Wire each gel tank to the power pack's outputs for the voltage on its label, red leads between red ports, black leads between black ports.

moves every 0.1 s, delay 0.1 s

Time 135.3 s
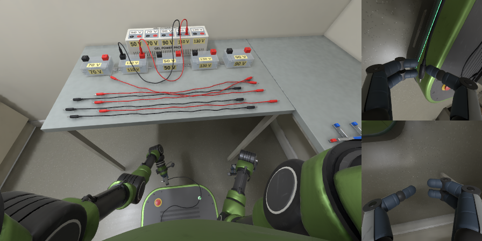C557 R588729293499599514491486599020t500481630i512518631m488518631e545654229 L476753290517590459534456417011t500515630i512487630m488487631e450652266

Li500505500m500499500
Lt500502499i500505500
Li500505500
Lt500497499i500500499m500502500
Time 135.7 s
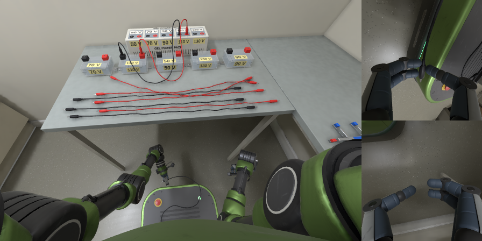C557 R588729293499599514491486599020t500481630i512518631m488518631e545654229 L476753290517590459534456417009t500515630i512492631m488487631e450652266

Lt500495498i500499499m500503499
Lt500496499
hold
Li500501499
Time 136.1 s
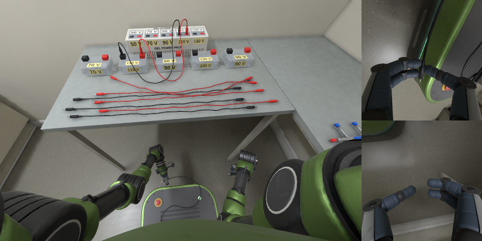C557 R588729293499599514491486599020t500481630i512518631m488518631e545654229 L476753290517590459534456417007t500514629i512491630m488488631e450652266

hold
hold
L500498500501500501500t500497499m500503499
L499497500503500502500i500502499
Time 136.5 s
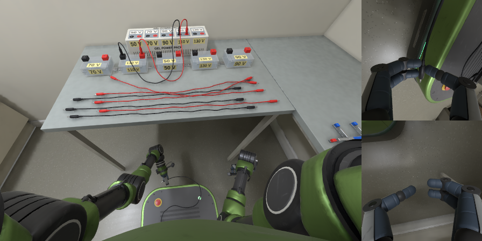C557 R588729293499599514491486599020t500481630i512518631m488518631e545654229 L476753290516590459534456417007t500514629i512491630m488488631e450652265

L499495500505500502500
L499495500506500502500
L500495500506500502500m500503498
L500495500505500502500
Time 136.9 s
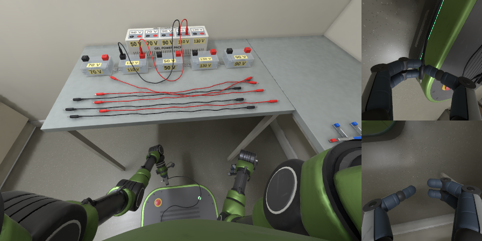C557 R588729293499599514491486599020t500481630i512518631m488518631e545654229 L476752290514592464535461415006t500513629i512491630m488489631e449653260

L500495500505500502500
L500495500505500502500
L500494500506501502500
L500493500506501502500
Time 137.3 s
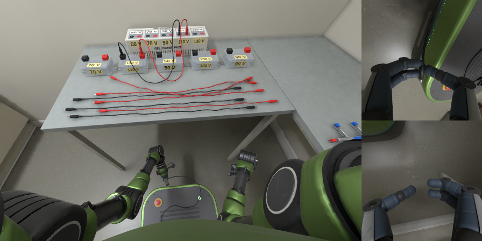C557 R588729293499599514491486599020t500481630i512518631m488518631e545654229 L476751290512595470536467412006t500513629i512491630m488489630e448655254

L501491500508501503500
L502489499509502503500
L502488499510502504500
L502487499510503503500
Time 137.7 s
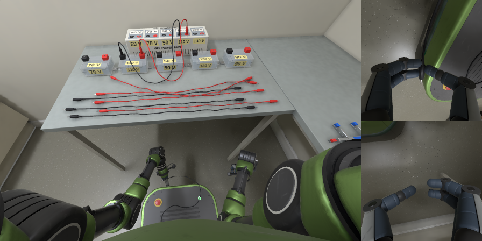C557 R588729293499599514491486599020t500481630i512518631m488518631e545654230 L476748290508597478535477409006t500513629i512491630m488489630e447656247

L502487500511503504500
L502487499511503503500
L502487499511503504500
L502487499510503503500
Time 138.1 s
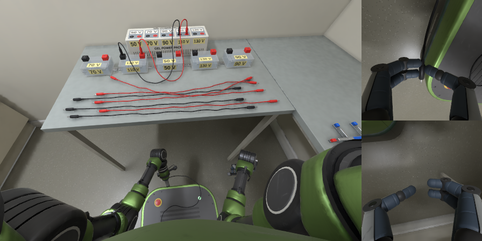C557 R588729293499599514491486599020t500481630i512518631m488518631e545654230 L477743291503600491533490406006t500513629i512491630m488489630e445656238

L503486500510503503500
L503486499511503503500
L504483499511503503500
L505481498512503503500
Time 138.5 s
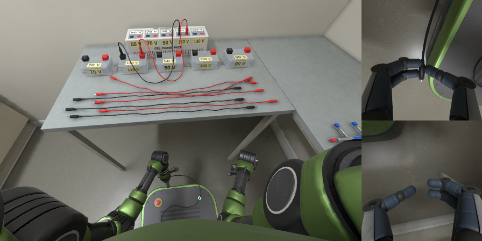C557 R588729293499599514491486599020t500481630i512518631m488518631e545654230 L478739291499600503529503404006t500513629i512491630m488489630e442656231

L507478499512504503500
L510475498513504503500
L511473498513505503500
L512472498513505503500
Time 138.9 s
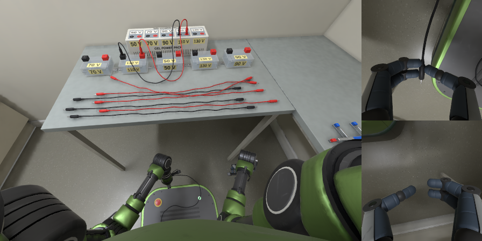C557 R588729293499599514491486599020t500481630i512518631m488518631e545654230 L480731291496598517525518405006t500513629i512491630m488489630e438655225

L511472498513505503500
L511472498514505503500
L512472498514505503500
L512473498513505502500
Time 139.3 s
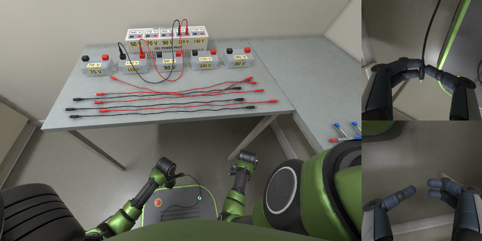C557 R588729293499599514491486599020t500481630i512518631m488518631e545654230 L484722291494594533518534408006t500513629i512491630m488489630e433654221

L511475498512504502500
L508479498510503502500
L505486499507502501500
hold
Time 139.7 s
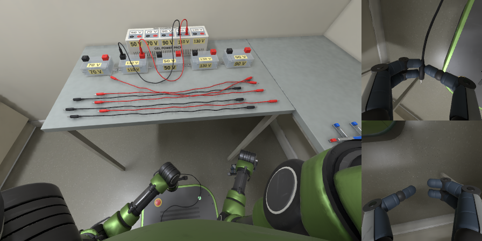C557 R588729293499599514491486599020t500481630i512518631m488518631e545654230 L488713290493589546513546412006t500513629i512491630m488489630e428653220

L501498500
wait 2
R500499500
R500497500 L500497500
R500493500e500493500 L500493500e500494501
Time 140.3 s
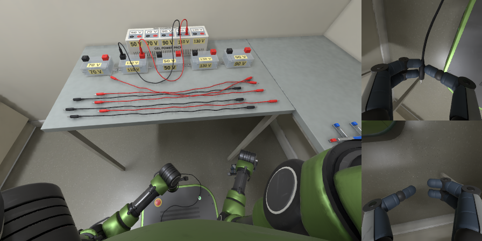C557 R588729293499599514491486599020t500481630i512518631m488518631e545654230 L488712291494588548512548413006t500513629i512491630m488489630e427653220

R500489500e500488500 L500488500e500488501
R500484499e500483500 L500484499e500483501
R500481499e500480500 L500481499e500480501
R500477500e500477500 L500478499e500477501
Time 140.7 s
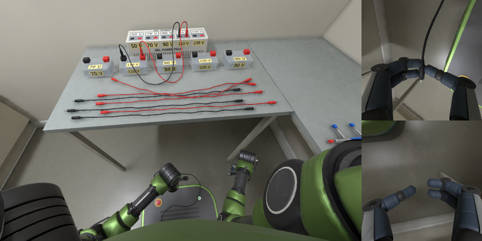C557 R588729293499599514491486599020t500481630i512518631m488518631e545654230 L488712291494588547512548413006t500513629i512491630m488489630e427653220

R500473500e500474500 L500474500e500475501
R500470500e500473500 L499470500e500474500
R500468500e499473499 L500467500e500474500
R500470499e500473499 L500470500e500474501
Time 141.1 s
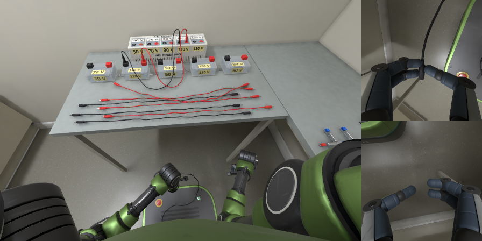C557 R588729293499599514491486599020t500481630i512518631m488518631e545654230 L488712291494588547512548413006t500513629i512491630m488489630e427653220

R500471500e500473500 L500472500e500474501
R500473500e500473500 L500474500e500474501
R500474500e500474500 L500473500e500474500
R500474500e500474500 L500473499e500474501
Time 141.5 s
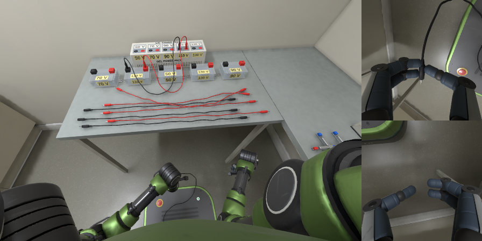C557 R588727293499599514491486599020t500481630i512518631m488518631e545654229 L488711291494588547512548413006t500513629i512491630m488489630e427653220

R500475500e500474500 L500474499e500474501
R500473500e500474500 L500474499e500474501
R500474500e500474500 L500475500e500474501
R500473499e500474500 L500473500e500474500
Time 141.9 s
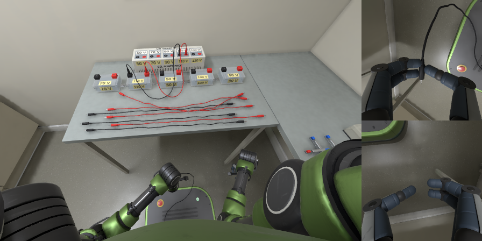C557 R588728293499599514491486599020t500481630i512518631m488518631e545654229 L488711290493588547512548413006t500513629i512491630m488489630e427653220

R500474499e500474500 L500473500e500474500
R500474499e500474500 L499473500e500474500
R500474500e500474500 L499475500e500474500
R499475500e500474500 L500475500e500474501
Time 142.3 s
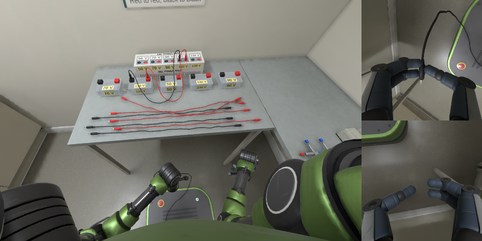C557 R588727293499599514491486599020t500481630i512518631m488518631e545654229 L488711291494588547512548413006t500513629i512491630m488489630e427653220

R499473500e500474500 L500473499e500474501
R500473500e500474500 L500473499e500474501
R500473499e500474500 L500473499e500474501
R500474499e500474500 L500474500e500474501
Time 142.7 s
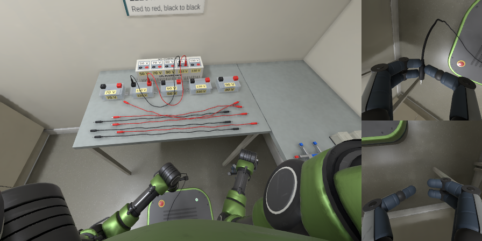C557 R588727293499599514491486599020t500481630i512518631m488518631e545654229 L488711291493588547512548413006t500513629i512491630m488489630e427653220

R500474500e500474500 L500474500e500474501
R500474500e500474500 L500474500e500474501
R500475500e500474500 L500475499e500474501
R500473500e500474500 L500473499e500474501
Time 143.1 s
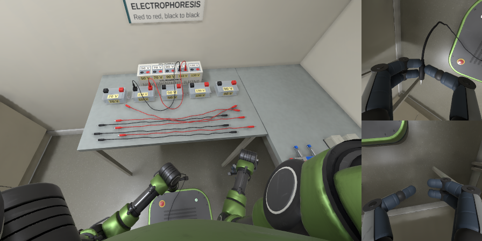C557 R588727293499599514491486599020t500481630i512518631m488518631e545654229 L488711291494588547512548413006t500513629i512491630m488489630e427653220

R500474499e500474500 L500474499e500474501
R500474500e500474500 L500474500e500474500
R500474499e500474500 L499474500e500474501
R500473500e500474500 L499473500e500474501
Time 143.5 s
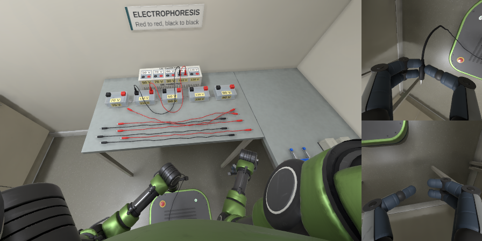C557 R588728293499599514491486599020t500481630i512518631m488518631e545654229 L488711290493588547512548413006t500513629i512491630m488489630e427653220

R500474500e500474500 L500474499e500474501
R500474500e500474500 L500474499e500474501
R500475499e500474500 L500475499e500474501
R500473499e500474500 L500473500e500474501
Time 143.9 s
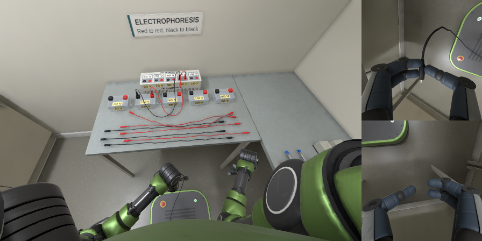C557 R588728293499599514491486599020t500481630i512518631m488518631e545654229 L488711290493588547512548413006t500513629i512491630m488489630e427653220

R500474499e500474500 L500474500e500474501
R500473500e500474500 L500473500e500474501
R499474500e500474500 L500474499e500474501
R499474500e500474500 L500474499e500474501
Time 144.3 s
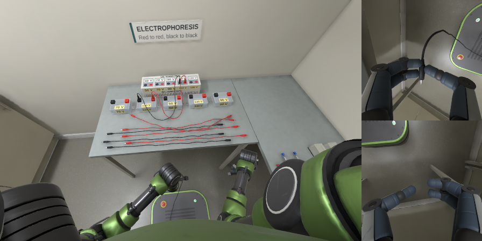C557 R588728293499599514491486599020t500481630i512518631m488518631e545654229 L488711291493588547512548413006t500513629i512491630m488489630e427653220

R500474499e500474500 L500474499e500474501
R500474499e500474500 L499474500e500474500
R500475499e500474500 L499476500e500474500
R500478500e501474501 L500479500e500474501
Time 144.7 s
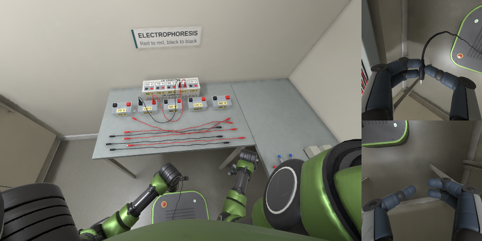C557 R588728293499599514491486599020t500481630i512518631m488518631e545654229 L488711290494588547512548413006t500513629i512491630m488489630e427653220

R500483500e501477501 L500483499e500477501
R500487500e501483501 L500486499e500483501
R500491499e500490500 L500491499e500490501
hold
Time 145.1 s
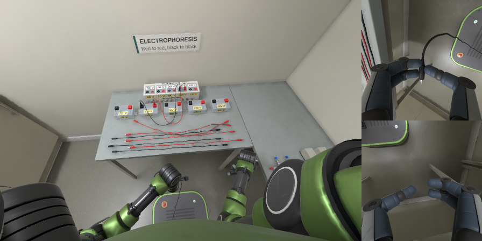C557 R588729293499599514491486599020t500481630i512518631m488518631e545654230 L488713291493588547512548413006t500513629i512491630m488489630e427653220

hold
L500498500
hold
hold
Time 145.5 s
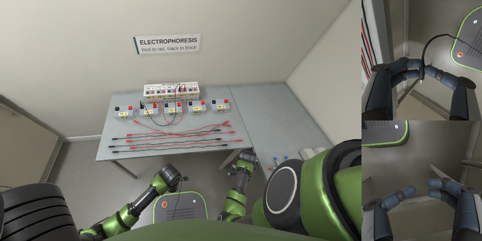C557 R588729293499599514491486599020t500481630i512518631m488518631e545654230 L488713290493588547512548413006t500513629i512491630m488489630e427653220

hold
hold
hold
R499495500e500495500 L499495499e500496500
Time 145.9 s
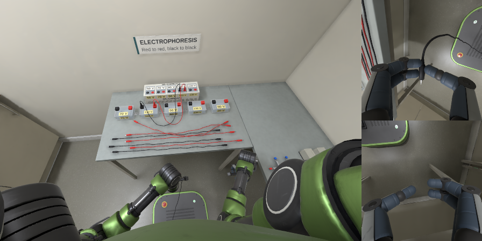C557 R588729293499599514491486599020t500481630i512518631m488518631e545654230 L488712291494588547512548413006t500513629i512491630m488489630e427653220

R499489500e500489500 L499489499e500489500
R500480500e500481500 L500480499e500481500
R500472499e500476500 L500473499e500476501
R500467499e499473499 L500467499e500474501
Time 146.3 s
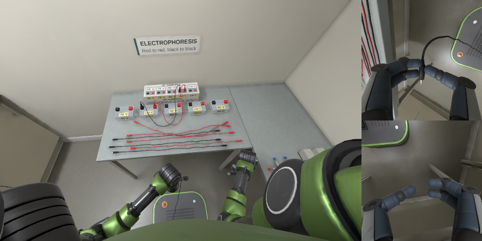C557 R588729293499599514491486599020t500481630i512518631m488518631e545654229 L488712291494588547512548413006t500513629i512491630m488489630e427653220

R500469499e499473499 L500469499e500473501
R500472499e500473500 L500472500e500474501
R500474500e500474500 L500474500e500474501
R500473500e500474500 L500473500e500474501
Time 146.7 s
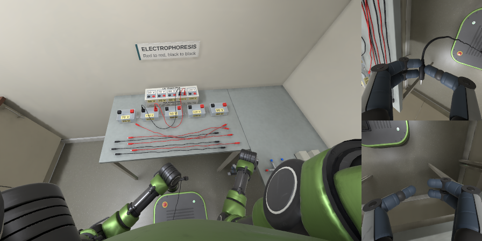C557 R588728293499599514491486599020t500481630i512518631m488518631e545654229 L488711290493588547512548413006t500513629i512491630m488489630e427653220

R500474500e500474500 L500474499e500474500
R500474500e500474500 L500474499e500474500
R500474499e500474500 L499474499e500474500
R500474499e500474500 L499474500e500474500
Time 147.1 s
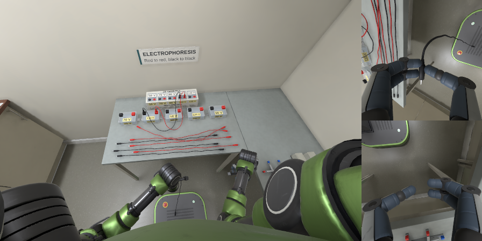C557 R588728293499599514491486599020t500481630i512518631m488518631e545654229 L488711290494588547512548413006t500513629i512491630m488489630e427653220

R500478499e500474501 L499478500e500474501
R500486500e501480501 L500486499e501480501
hold
hold
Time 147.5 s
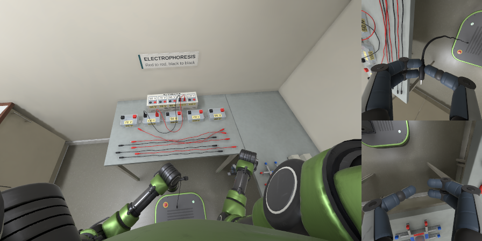C557 R588729293499599514491486599020t500481630i512518631m488518631e545654230 L488712291494588548512548413006t500513629i512491630m488489630e427653220

hold
hold
R499499499
hold
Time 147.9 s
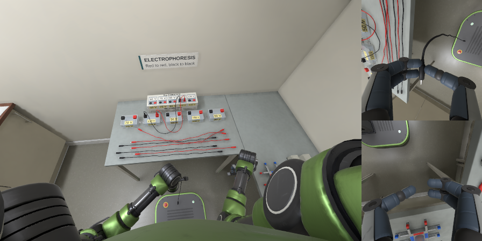C557 R588729293499599514491486599020t500481630i512518631m488518631e545654230 L488713290493588547512548413006t500513629i512491630m488489630e427653220

hold
Lt500497498i500502500m500502500
hold
hold
